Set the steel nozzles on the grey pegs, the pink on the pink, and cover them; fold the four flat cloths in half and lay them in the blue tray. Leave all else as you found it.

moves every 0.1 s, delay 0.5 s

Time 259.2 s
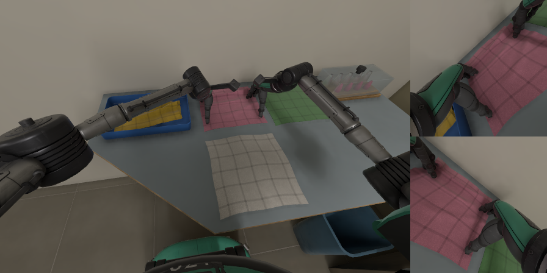C552 R550612379492600496476502597096t515488623i521604625m504609625r487607621l473602604e595572281 L502612370509600498496498400096t515512623i521394624m504391625r488393622l472395602e435558288 E491546

R501502494m500492501 L501502494m500508501
R501502493 L501502494m501508501
R501502493m500492502 L501502493m501509501
R501502494 L501502493
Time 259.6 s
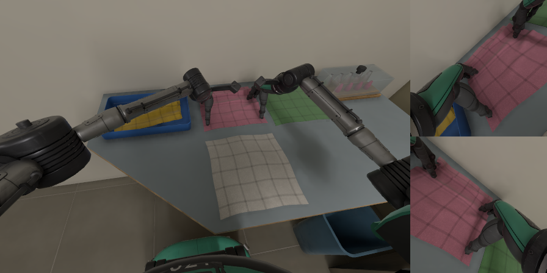C552 R551612377492600496476502597096t515488623i521604625m504610625r487607621l473602604e597572279 L503612368509600498496498400096t515512623i521394624m504390625r488393622l472395602e434558288 E491546

R501502494 L501502494
R501502494 L501502494m500507502
R501502493m500492501 L501502494
R501502493 L501502493
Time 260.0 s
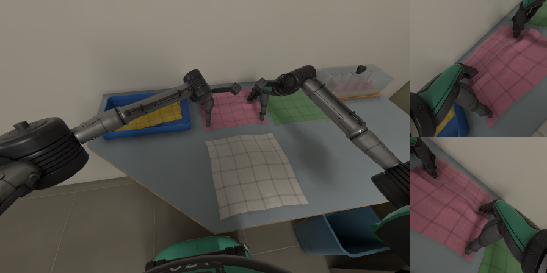C552 R551612375492600496476502597096t515488623i521604625m504608625r487607621l473602604e598572278 L503612366509600498496499400096t515512623i521394624m504392625r488393622l472395602e433559287 E491546

Lm500508501
R501502497 L501502496
hold
hold
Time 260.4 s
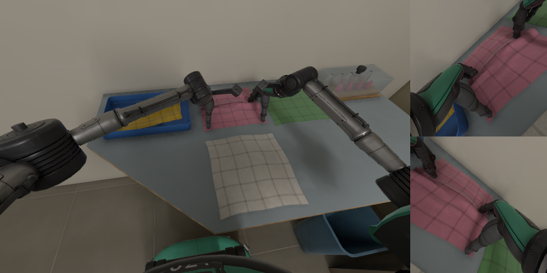C552 R551612373492600496476502597096t515488623i521604625m504607625r487607621l473602604e600572276 L503612364509600498496499400096t515512623i521394624m504393625r488393622l472395602e432559287 E491546

hold
Rm499494502 Lm499505501
Rm499495502
hold
Rm499495501 Lm500505501
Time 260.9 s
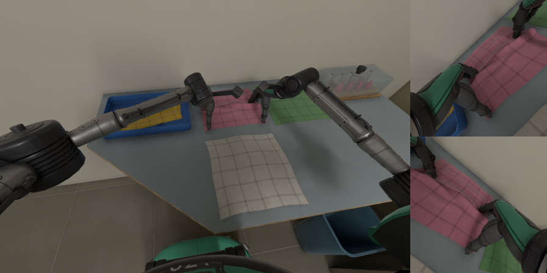C552 R551611372492600496476502597096t515488623i521604625m504606626r487607621l473602603e601572275 L504612363509600498496499400096t515512623i521394624m504395625r488393622l472395602e431560287 E491546

R500500499 L500500499
R500499500 L500498500
R500499502 L499498502m500504501
R500499504t500502501i500499500m500497499r500497500l499500500 L499499504t500498501i500503501m500505500r500503500l500502501
R500500505t500505502i500498501m500501500r500493500l500497502 L499500505m500502500
R499500504t500502501m500501499r500497500l500499501 L500500505t500495501m500502499l500502501
R499500504t500502500i500502499r500496500l500499501 L500500504m500497499r500506500l500504502
R499500504501500500500t500506501i500498500m500498499r500495500l500498501 L499500504t500491502i500505501m500500499r500508500l500506503
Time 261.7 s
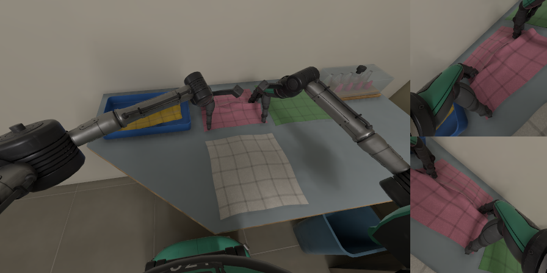C552 R551611371492600496476502597096t515488623i521604625m504603626r487607621l473602603e601572275 L504612363509600498496498400096t515512623i521394624m504398626r488393622l472395602e431559287 E491546

R500499504t500504501r500497500l500499501 L499500503501500500500t500498501r500504500l500501501
R500500503t500504500i500495500m500495500r500496500l500498501 L500499503t500495501i500503501m500503500r500503500l500503502
R500500503m500495500l500498501 L500500503t500500499i500501499m500503500l500499500
R499500503i500496500m500495500r500495500l500497501 L500500504t500499499i500503499m500506500r500504500l500503501
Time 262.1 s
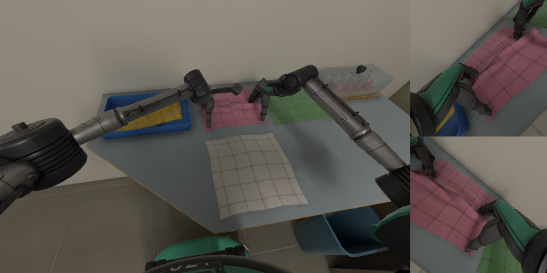C552 R551611373492600495476503597096t515491624i521601626m504602626r487602621l472600605e599572277 L503612365509600497496497400094t515507624i521397625m504401625r488398622l472399604e432559287 E491546

R499499504t500503499i500496500m500496500 L499500504t499499499l500504502
R499500504t500505500i500496500m500495500r500495500l500498501 L499499504t499497500i500504500m500505501r500505500l500505502
R500500504t500506500i500496500m500495500l500497501 L499500503t500496500i500505500m500504500
R500500503501500500500i500499500m500499500r500495500l500495502 L499500503501500500500t500496500i500505500m500505500r500505500l500504501
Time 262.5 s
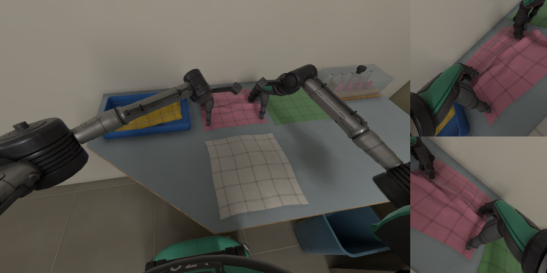C552 R551611375492600496476502597086t515497625i521597626m504598625r487597621l472597606e599572278 L503612366509600498496498400086t515502626i521401626m504402625r488403622l472402606e433559287 E491546

R500499503t500510500i500496500m500498500r500495500l500495502 L499500503t500496500i500505500m500504500r500504500l500503501
R499500503t499505500m500495500r500495500l500495501 L499500504t500496500i500505500m500505500r500505500l500505501
R499500504t500505500i501496500 L500500504t500496500i500505500m500504500r500504500
R499500504t500504500i501496500m500495500r500496500l500496500 L500499504t500496500i500505500m500505500r500505500l500505500
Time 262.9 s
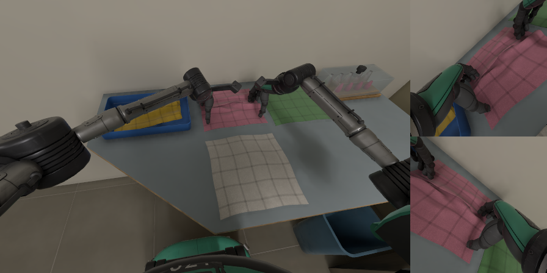C552 R551611376492600496476502597076t515500624i521592626m504592625r488591621l472594607e598572279 L503612368509600498496498400078t515500625i521406625m504408625r488408622l472407608e434559287 E491546

R500500504t500504500i500496500m500495500l500497500 L500499503t500496500i500505500m500504500
R500500503501500500500t500505500i500496500m500495500r500495500l500496500 L499499503t500494500i500505500m500505500r500505500l500504500
R500500503t500504500i500495500m500495500l500497500 L499500503501500500500t500496500i501505500m500504500
R499499503t500504500i500495500m500495500r500495500l500496500 L499500504t500496500i501505500m500505500r500505500l500505500
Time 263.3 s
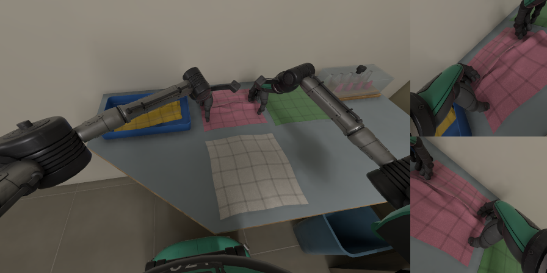C552 R550611378492600496476502597063t515508624i521587626m504586625r488585621l473586609e596572280 L502612369509600499496499400066t515495625i521414625m504415625r488415622l472413609e435558288 E491546

R499499504t500504500i500495500m500495500r500496500l500496500 L500500504t500496500i500505500m500504500
R499500504t500504500i500495500m500495500r500495500l500496500 L499500504t500496500i500505500m500505500r500505500l500504500
R499500503t500504500i500495500m500496500r500496500l500496500 L499500504t500496500i500504500m500504500r500504500l500503500
R500500503501500501500t500504500i500495500m500495500r500495500l500496500 L499500503t500495500i500505500m500505500r500505500l500505500
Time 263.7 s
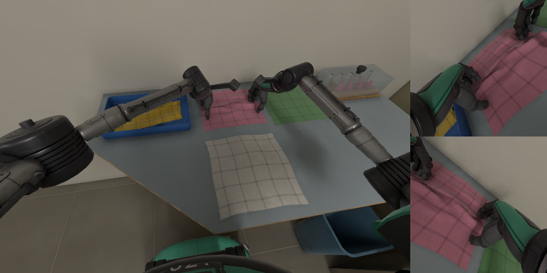C552 R550612379492600497476501597052t515514624i521582626m504580625r488580621l473582609e596572281 L502612371509600499496499400054t515489625i521420625m504420625r488420622l472418609e435558288 E491546

R500500503t500504500i500494500m500496500r500496500l500496500 L500499503t500495500i500504500r500504500
R500500503t500504500i500494500m500495500r500495500l500496500 L500499503501500500500t500495500i500505500m500505500r500505500l500505500
R499499504t500504500i500495500m500496500l500496500 L500500504t500495500i500504500l500504500
R499499504t500504500i500494500m500495500r500495500l500496500 L499500504t500495500i500505500m500505500r500505500l500505500
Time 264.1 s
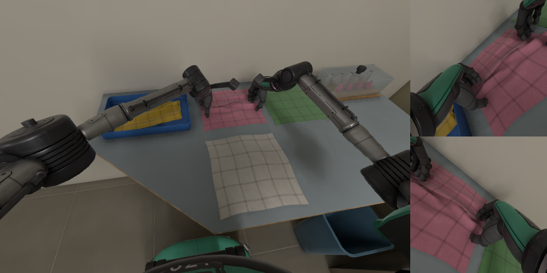C552 R550611381492600497476501597043t515518624i521576626m504575625r488575621l472577609e595572282 L502612372508600499496500400045t515485625i521425625m504425625r488425622l472423609e436558288 E491546

R500500504t500504500m500496500l500495500 L499500504t500494500i500504500m500504500l500504500
R500500503t500504500 Lt500494500
Rt500501500i500498500r500497500l500497500 L500500501t500495499i500502500r500505500l500504500
Rt500508498i500494498m500498499r500493500l500493500 L500500501t501489497i500506499m500503499r500507500l500507500
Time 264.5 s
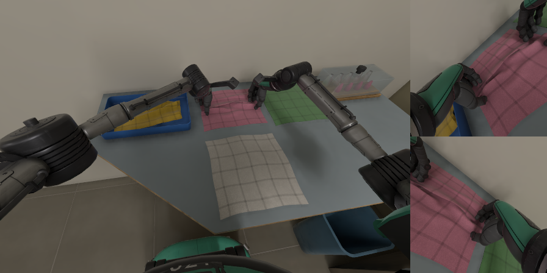C552 R550612382491600498476500597030t515523624i521568626m504568625r488569621l472571609e594572282 L502612374508600500496500400032t515479625i521432625m504432625r488431622l472429609e437558288 E491546

Rt501514496i500491497m500496498r500493500 Lt501484495i500509497m500505498
Rt501515496i500492498m500495499 Lt501489497i500507498m500504499r500504500
Rt501508498m500497500 Lt499507502i500495501m500497501r500495500l501494500
Rt500501500r500498500l500498500 Li500492502
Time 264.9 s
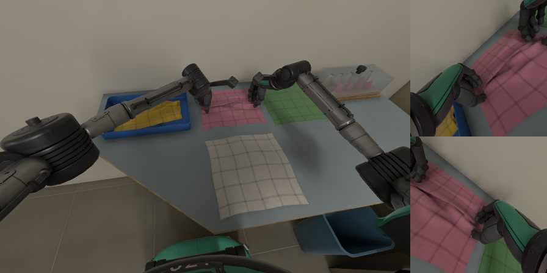C552 R550612384491600498476500597022t515527624i521564626m504565625r488565621l472567610e593572283 L502612375509600500496500400022t515473625i521436625m504436625r488435622l472433609e438557288 E491546

Rt499498501m500499500r500497500l500497500
Rt499496502i500500501
Ri500501501m500499501r500498500l500498500
Rt500496501l500498500
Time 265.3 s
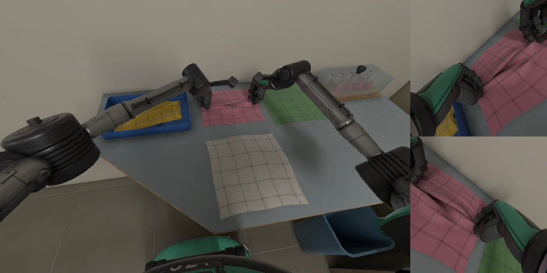C552 R550611384491600498476500597001t516541621i521555623m504560624r488558621l472560610e593572283 L502612375508600500496500400006t516461622i521442624m504439624r488440622l472438609e438557288 E491546

Rr500498500l500498500
R500498499t500498501 L500498499
R499495499501500500500t500498501i500500501 L500495499t500501500i500499500m500499500r500499500l500499500
R499494499t499494502i500506502m500505501r499505502l499505501 L501493499501500500500t500507500i500493500m500494500r500493500l500494500
R499494499t499476503i500525504m500521503r499524505l497520502 L501494499t500512500i500488500m500488500r500489500l500488500
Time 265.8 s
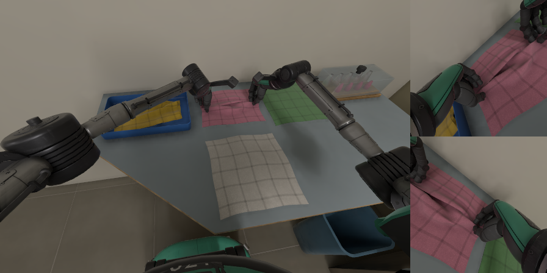C552 R550611384491600498476500597006t516536623i521556624m504559625r488555622l472556610e593572283 L502612375508600500496500400020t515470624i521436625m504435625r488436622l473433609e438557288 E491546

R500495498t500460500i500540501m500535502r500546501l497539497 L501496499t500516500i500484500m500484500r500485500l500486500
R500496498t501462498i500540497m500535500l500536494 L501496499t500517500i500483500m500483500r500483500l500483499
R500498498t500476496i500525495m500523498r501523497 Lt500518500i500483500m500483500r500483500l500487499
Ri500511497m500514497r500513497l503511495 Lt500518500i500484500m500483500r500483500l500488497
R499499499t500497499l502507496 L501500500t500518499i500486500m500483500r500484500l500487495
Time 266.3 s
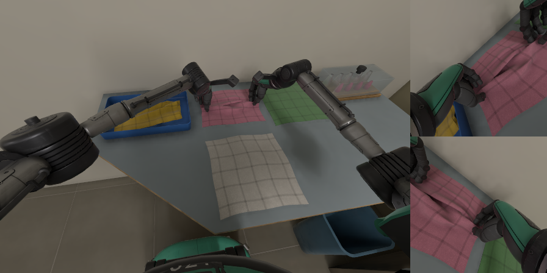C552 R549610383491600499476499597010t515533624i521557626m504560625r487554622l472557610e593572283 L502611375509600501496501400024t515472624i521434625m504434625r488433622l473431609e438557289 E491546

R499499498m500504499 L501500499t500513499i500490500m500487500r500486499
Lt500507499i500493499l499492496
R500500498 L501500499i500496499
R499500499501500500500l500499501 L501500499501500500500r500499500
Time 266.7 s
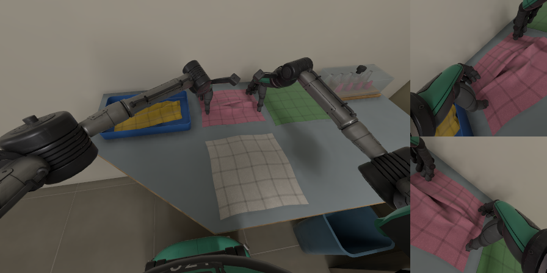C552 R549609383491600499476499597095t515490624i521603625m504599627r487599624l470597606e594572283 L502609375508600501496501400065t515493624i521412625m504412625r488413622l472410609e438557289 E491546

R499501499 L501500499
R499501499l500501500 L501501499
R499500498
R499500498 L501501499
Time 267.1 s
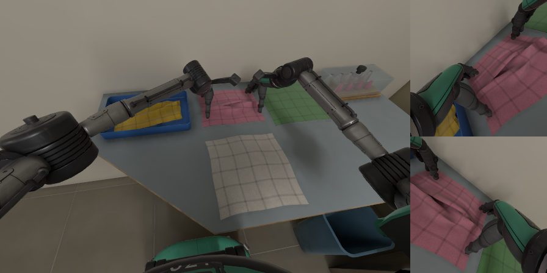C552 R549609382491600499476499597096t515488623i521606624m504606625r487607622l472604602e594572283 L503609375508600501496501400096t515512623i521396625m504395626r488394621l472399604e438557289 E491546

R500501498 L501501499
hold
R500501499 L501501499
R499501499
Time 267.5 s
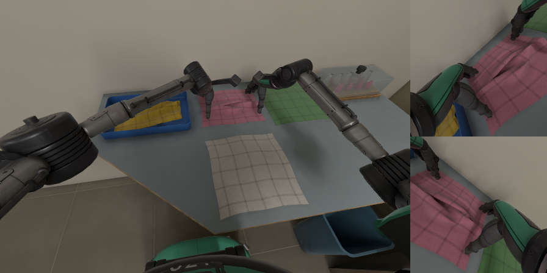C552 R549609382491600500476498597096t515488623i521606624m504606625r487607622l472604603e594572282 L503610374508600502496502400096t515512623i521394624m504394626r488393621l471395602e438557289 E491546

L501501499
R500501499
R500501499 L500501500
R500501500 L500501500
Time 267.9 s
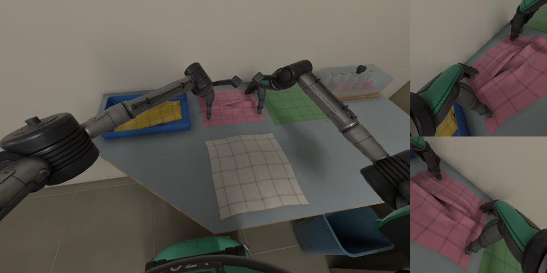C552 R549609381491600500476498597096t515488623i521606624m504606625r487607622l472604603e595572282 L504610374508600502496502400096t515512623i521394624m504394626r488393621l471395602e438557288 E491546

R500502500 L500502500
R500502500 L500502500
R500502500 L500502500
R500502500 L500502500
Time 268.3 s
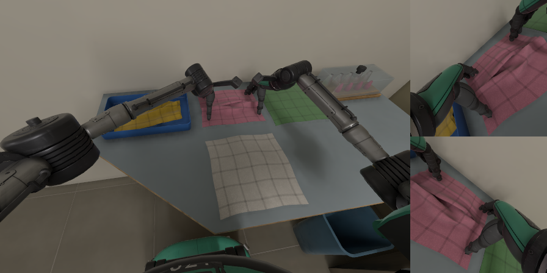C552 R549610381491600500476498597096t515488623i521606624m504606625r487607622l472604603e595572281 L504611374508600502496502400096t515512623i521394624m504394626r488393621l471395602e438558288 E491546

R500502500 L500502500e498497500
R500502499e503498499 L500502500
R500502499 L500501500
R500502500 L500502499
